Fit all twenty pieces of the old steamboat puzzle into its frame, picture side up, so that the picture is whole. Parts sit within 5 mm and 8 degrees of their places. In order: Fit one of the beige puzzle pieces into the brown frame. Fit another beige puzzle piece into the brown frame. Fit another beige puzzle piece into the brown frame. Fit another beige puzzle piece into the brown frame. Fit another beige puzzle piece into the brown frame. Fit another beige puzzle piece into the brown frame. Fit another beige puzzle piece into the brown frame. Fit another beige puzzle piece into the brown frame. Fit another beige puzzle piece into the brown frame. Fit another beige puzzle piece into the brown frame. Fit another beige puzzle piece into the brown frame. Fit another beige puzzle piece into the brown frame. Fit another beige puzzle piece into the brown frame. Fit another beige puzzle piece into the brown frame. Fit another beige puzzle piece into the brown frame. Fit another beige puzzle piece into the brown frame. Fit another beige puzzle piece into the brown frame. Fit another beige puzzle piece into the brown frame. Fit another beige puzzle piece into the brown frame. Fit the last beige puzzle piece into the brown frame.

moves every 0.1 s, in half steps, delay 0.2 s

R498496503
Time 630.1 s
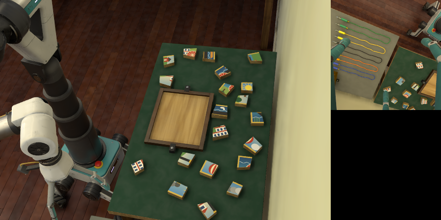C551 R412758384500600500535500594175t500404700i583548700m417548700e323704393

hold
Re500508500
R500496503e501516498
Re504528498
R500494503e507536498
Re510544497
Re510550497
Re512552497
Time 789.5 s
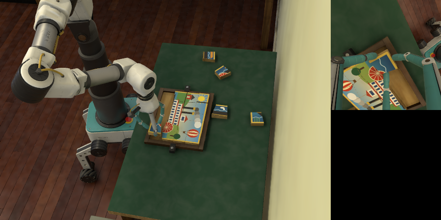C551 R458825486500600501471499596044t500470699i519512699m472518700e387706449

R494508495
R495514496
R501516498
R507514498
R507514498
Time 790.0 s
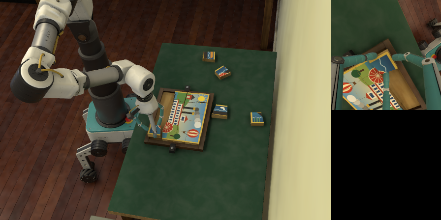C551 R458826485501600500470501596044t500470699i519512699m472518700e387706449

R503514500
R500514500
R498512499t500505499i499500499m506493498
R496508499t500502500i499500500m502498500
Rt500499500i501500500m499500500
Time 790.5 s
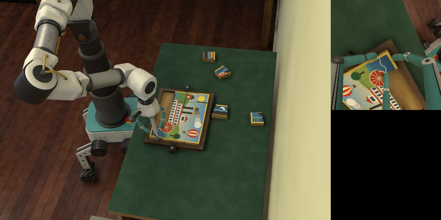C551 R459830484501600500470501595044t500470699i519512699m472518700e389707449

Rt500498500i501501500m499500500
Rt500498500i502501500m499500500
Rt500498500i503502500m498501500
Rt500495500i507504501m495502500
Ri510505501m495502500
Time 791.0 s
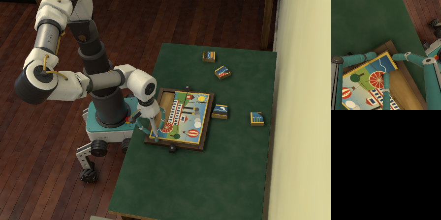C551 R459831484501600499470501595049t500468699i521513699m470519700e390707449

Rm498500500
Ri505502500m501498500
Rm502498500
hold
hold
R500480503502500501500
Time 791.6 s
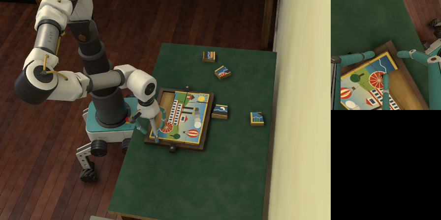C551 R458831484501600499470501596061t500463699i532518699m467519700e390707449

R504464508500500503500
R512454517
R524456531499502502500
R546466554500506500500
R569472577500508500500
R589482601500510500500e609546507
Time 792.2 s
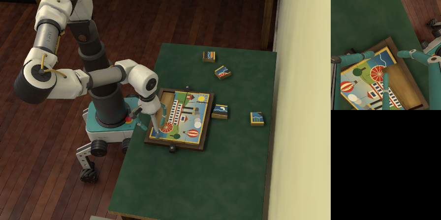C551 R460825486500600500471500596061t500463699i532518699m467519700e389707449

R600490615500512500500
R609494624500514500500
R610496625500514500500
R611496628500514500500
R609496627500514500500
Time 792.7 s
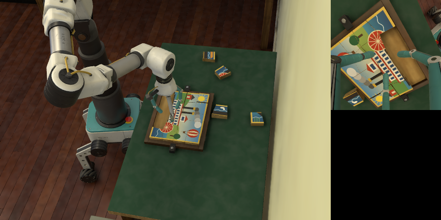C551 R477822504500600500477500597061t500463699i532518699m467519700e410716451

R609496627500514500500
R609496627501514498500e632536581
R611498628501512498500e629526589
R609498627500512497500
R611498628500512497500
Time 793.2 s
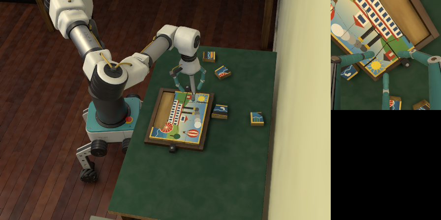C551 R497822527499600500486500599061t500463699i532518699m467519700e440726464

R607502625498514499500
R600508615501512498500
R586516601501512498500
R565522576
R542524553500506497500
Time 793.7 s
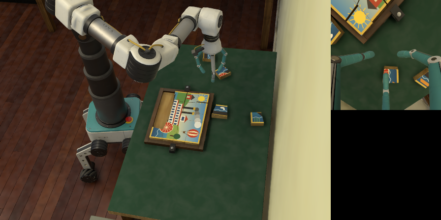C551 R521823554499600500496500600061t500463699i532518699m467519700e463731486

R524518531
hold
hold
hold
R497498500500500500500
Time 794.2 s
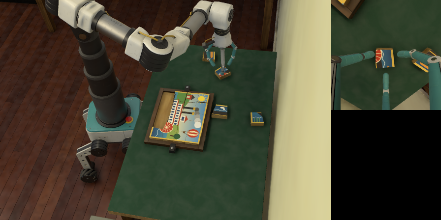C551 R531827565500600500500500600061t500463699i532518699m467519700e471734498

hold
R498506499
R500518497500502500500
R500528497
R501530498
R499522502t500505500i496498500m505497500
R499512502
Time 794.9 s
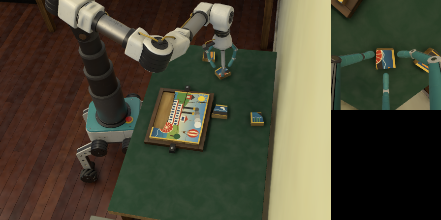C551 R531829564500600500501500600061t500463699i532518699m467519700e470736498

R499504502t500505500i496498500m505497500
Rt500505500i496497500m505497500
R499500502t500501500i499499500m502499500
Rt500504499i494496499m507496498
Rt500505499i492495498m508495498
Rt500505499
R496496502i493496498m506496498
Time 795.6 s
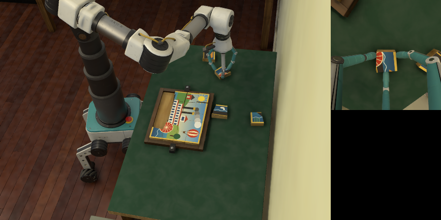C551 R531833564500600500501500600050t500469699i528516699m473516700e470737499

R497488500
R497476500
R497458500
R494448498e503472487
R485448490500496500500
R470456476499492502500
R446466452500484500500
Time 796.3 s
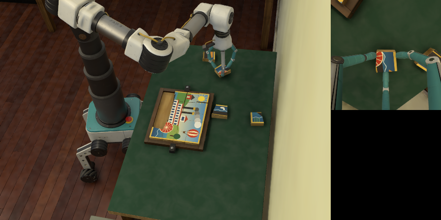C551 R531828564500600500501500600050t500469699i527516699m473516699e470735498

R425476431500478500500
R401486409500472500500
R388492396499466502500
R380496390499464502500
R377496388499464502500
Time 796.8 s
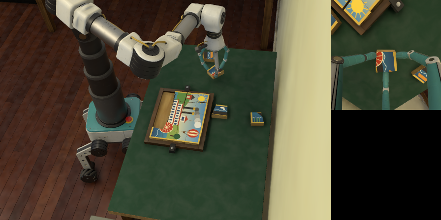C551 R523822556501600500492500600050t500469699i527516699m473516699e462730485

R374498388500464503500
R374498388500464503500e367460408
R376498387502462501500e359454417
R377496388500462500500
R377498388500464500500
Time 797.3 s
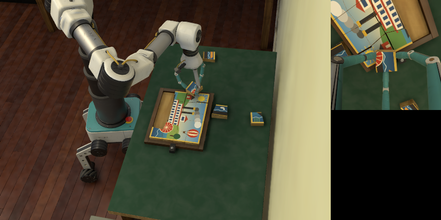C551 R499822533500600500468500595050t500469699i527516699m473516699e439725464

R377498391499464502500
R387504398499468502500
R401506412499470502500
R425512433499478502500
R448514454499484502500
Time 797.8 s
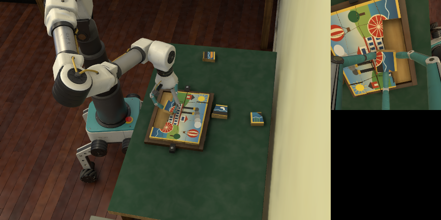C551 R475822510500600500445500584050t500469699i527516699m473516699e410715451

R470510474
R486504489
hold
Rt500505499i494495499m507497499
hold
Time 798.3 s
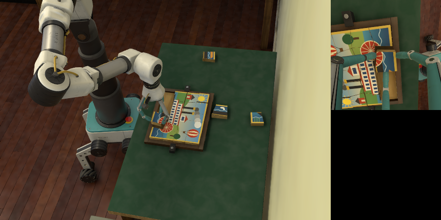C551 R463824498499600500435500576050t500469699i527516699m473516699e397711449

hold
R499510502500498497500
R500518497498498496500
R502522494498498496500
R503516492498498493500
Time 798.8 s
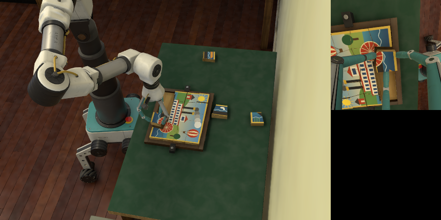C551 R463825498500600500435500576050t500469699i528516699m474516699e397711449

R499512494494500488500
R493510499491500483500
R489510504490500480500
R488506506492500481500t500504499i494497499m504497499
R492504504t500501500i498499500m502499500
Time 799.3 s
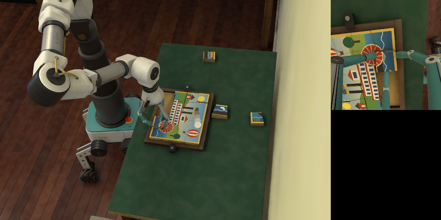C551 R463829497505600497434506575050t500469699i528516699m473516699e397711449

R495500503498500493500t500499500i501500500m500501500
Rt500499500i502500500m499501500
Rt500498500i502501500m499501500
Rt500498500i502501500m498501500
Rt500497500i502501500m497502500
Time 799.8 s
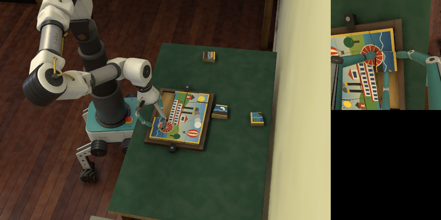C551 R463830497514599494435514575053t500468699i529517700m472517700e395711449

Rt500497500
hold
Rm499500500
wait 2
R499480504
R501464508500498500500
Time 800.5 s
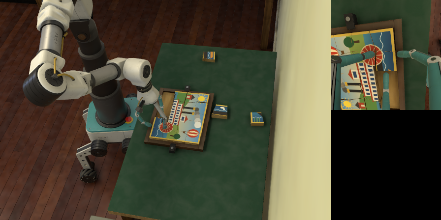C551 R463830497514599494435514575060t500464699i531518700m469518700e395711449

R508454519500496500500
R516458535499492502500
R534466563498486503500
R553474591498480506500
R570482619499474507500
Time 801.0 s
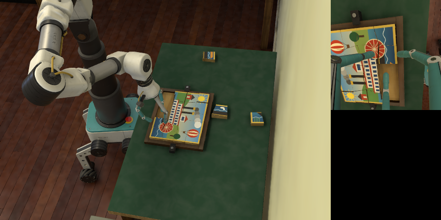C551 R464823500514599494433514573060t500464699i531518700m469518700e394710449

R580488634499472507500e648562535
R584494642499468507500e661558551
R586496647499468507500e664548563
R586496647499468507500e659544577
R586496647499468507500e653536587
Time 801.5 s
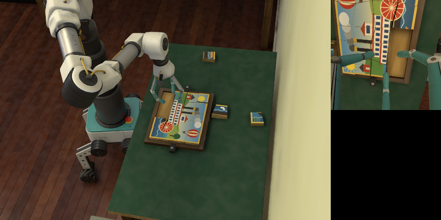C551 R479821523510599495420511559060t500464699i532518700m469518700e418721454

R586496647501468506500e642530597
R586496647501466506500e633522605
R587496648501466506500
R586498647501468506500
R586500647501468506500
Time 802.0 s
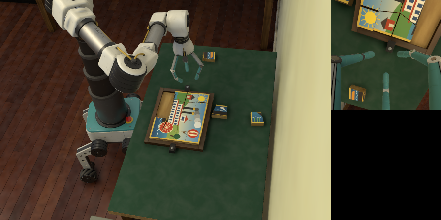C551 R496821552506600497409506540060t500464699i532518700m469518700e450728472

R584502645503468505500
R577510635503470505500
R568518617503474502500
R550528588502480501500
R533530562502486501500
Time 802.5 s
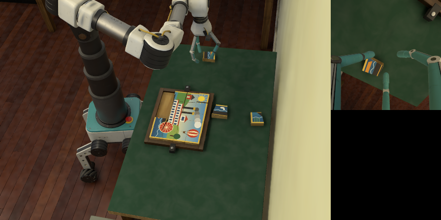C551 R513822581501600499402501519060t500464699i532518700m469518700e472732498

R518524535
hold
hold
hold
hold
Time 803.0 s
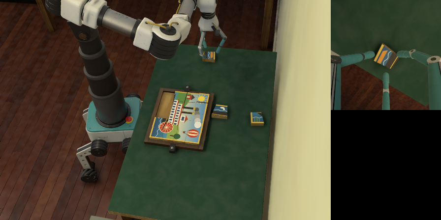C551 R519827591500600499401500511060t500464699i532518700m469518700e477735511

R499510502
R500522500501500498500
R500530500
R499528502t500503500i497499500m503498500
R499518502t500508500i492496500m507495500
R499510502t500501500i498499500m502499500
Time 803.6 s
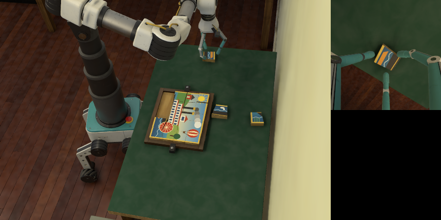C551 R519830591500600500401500511060t500464699i532518700m469518700e477736512

Rt500505499i493496498m507496498e503496500
Rt500505499i493496498m507496498
Ri493496498m507496498
Ri493496499m507497499
hold
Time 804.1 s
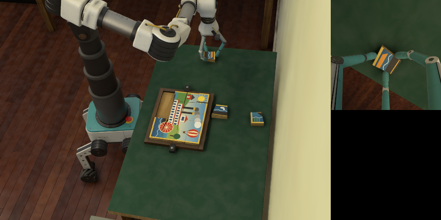C551 R519833591501600500401501511048t500470699i527515699m473515699e477737512

hold
R499488502
R499476502
R497458500499502502500
R494448498499506502500
R491450493499514502500
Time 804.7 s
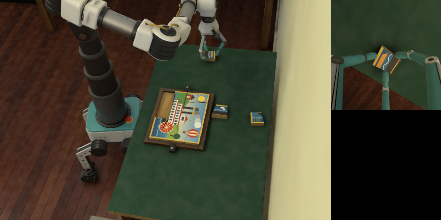C551 R519832591501600500401501511048t500470699i527515699m473515699e477736512

R484458482500524500500
R473470463500544500500i492497498
R460480448500564500500
R450486430500584500500
R444490420500596500500
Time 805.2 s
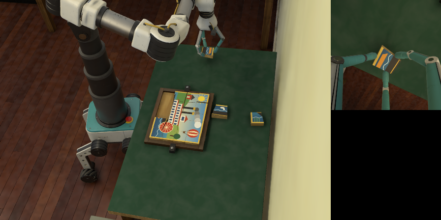C551 R516823587500600500404500527048t500470699i527515699m473515699e476733507

R440494415500602500500
R437496412499606502500e436508414
R437498412499606502500e432504416
R437496412500608500500e428500417
R437498412500608500500
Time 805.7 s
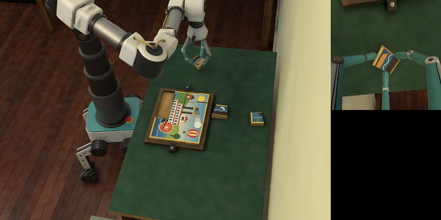C551 R505822570500600500441500581048t500470699i526515699m473515699e466735491

R437498412500608500500m508498498
R437498412499608502500
R438496413499606502500
R437498412499606502500
R437498412498606499500
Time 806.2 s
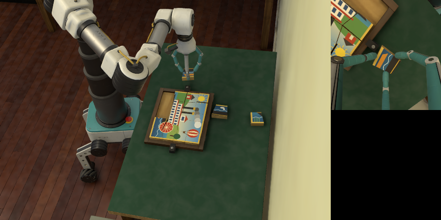C551 R493822552500600500511500599048t500470699i527515699m473515699e451735475

R437498412498608499500
R437496412498608499500
R437496412500608500500e402456443
R437498412500608500500i492498498
R437500412500606500500
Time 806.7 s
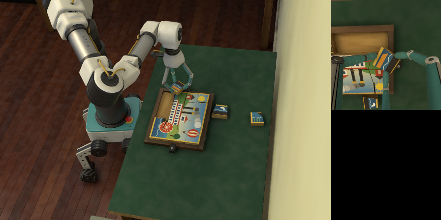C551 R481822534500600499575500566048t500470699i527515699m473515699e432732462

R437502415500606500500
R442506421500596500500
R449508432500586500500
R462510447500566500500
R474510465497546500500
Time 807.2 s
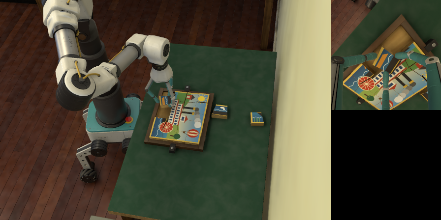C551 R469822517500600500600500501048t500470699i527516699m473515699e413723453

R485508480497526500500
hold
R496500499500504500500
hold
hold
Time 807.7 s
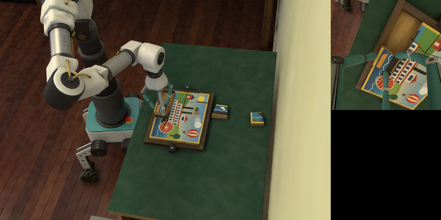C551 R465824511499600499597500475048t500470699i527516699m473515699e406718451

hold
R498510499
R498518496500500497500
R500522490
R504516488496500499500
R504512495489500501500
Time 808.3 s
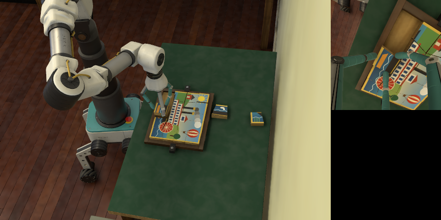C551 R465825511500600499597500475048t500470699i527516699m473515699e406718451

R505510504480500502500
R501510508478500503500
R499508507478500503500t500502499i494498499m506498499
R496502505t500501500i498499500m502499500
Rt500499500i501500500m499500500
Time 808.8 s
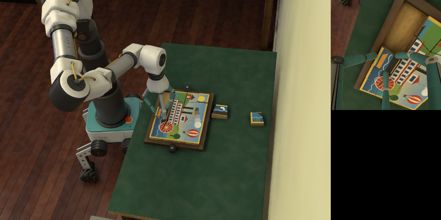C551 R466829509499600491597499475048t500470699i527516699m473515699e410723452

Rt500498500i501501500m499501500
Rt500498500i501501500m498501500
Rt500497500i501501500m497501500
R499498502t500497500i501501500m497501500
Rt500497500m498501500
